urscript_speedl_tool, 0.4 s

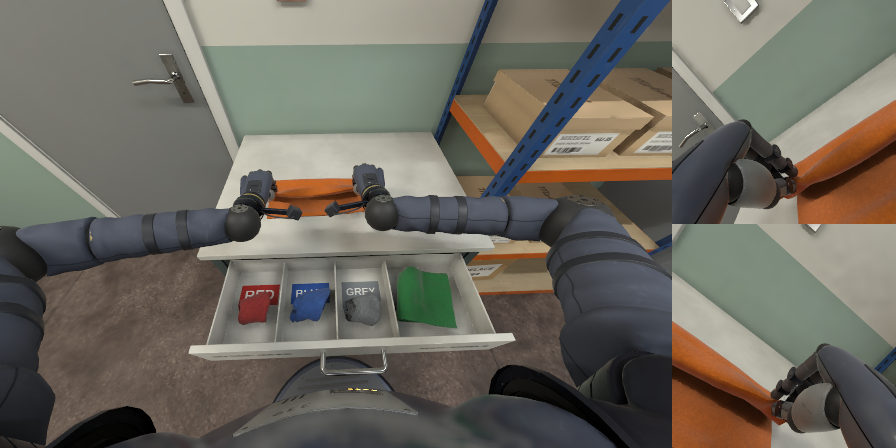R 63 449 491, -5 83 56, -8 -56 83, 0, tips 14 40 125, 22 55 127, 1 51 125, -12 47 122, -28 49 109. L -182 449 469, -3 83 56, 5 56 -83, 0, tips 13 -39 125, 22 -53 126, 1 -51 126, -13 -47 122, -28 -49 109. Base. Head -5 52. Camera 1310, 0 79 62, 100 0 0

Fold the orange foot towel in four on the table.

speedl(in_tool([0.001, -0.030, 0.009, -0.03, 0.00, 0.00]), a=5) # right
rq_move(255) # right
set_thumb([0.000, 0.000, 0.000]) # right
set_index([0.000, 0.000, 0.000]) # right
set_middle([0.000, 0.000, 0.000]) # right
set_ring([0.000, 0.000, 0.000]) # right
set_little([0.000, 0.000, 0.000]) # right
speedl(in_tool([-0.001, 0.033, 0.007, 0.01, -0.01, 0.01]), a=5) # left
rq_move(255) # left
set_thumb([0.000, 0.000, 0.000]) # left
set_index([0.000, 0.000, 0.000]) # left
set_middle([0.000, 0.000, 0.000]) # left
set_ring([0.000, 0.000, 0.000]) # left
set_little([0.000, 0.000, 0.000]) # left
set_base([0.000, 0.000, 0.000])
set_head([0.00, 0.00])
